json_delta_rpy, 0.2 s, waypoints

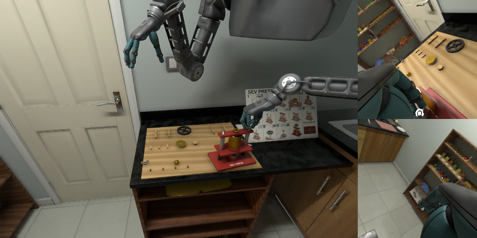R 412 -206 1342, 0 0 -100, 100 0 0, 96, tips 15 -12 123, 21 106 124, 4 106 125, -13 107 122. L 63 30 1057, 0 0 -100, -77 64 0, 8, tips 14 -34 124, 24 -57 125, 6 -58 125, -10 -43 56. Base. Camera 669 349 1465, -49 -70 -51, -81 58 -2

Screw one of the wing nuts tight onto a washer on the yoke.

{"right": {"position": {"x": 0.1, "y": 0.0, "z": 0.0}}, "left": {"position": {"x": -1.2, "y": -1.6, "z": 2.0}, "rotation": {"roll": -0.1, "pitch": 0.3, "yaw": -37.1}, "grip": 0.00, "thumb": {"thumb_x": 4.2, "thumb_y": -22.3, "thumb_z": -8.0}, "index": {"index_x": -3.0, "index_y": 13.0, "index_z": -5.0}, "middle": {"middle_x": 0.1, "middle_y": 11.2, "middle_z": -5.0}, "ring": {"ring_x": 0.0, "ring_y": 0.0, "ring_z": -0.1}}, "base": {"forward": 0.3, "left": -0.2, "turn_left": 0.0}}
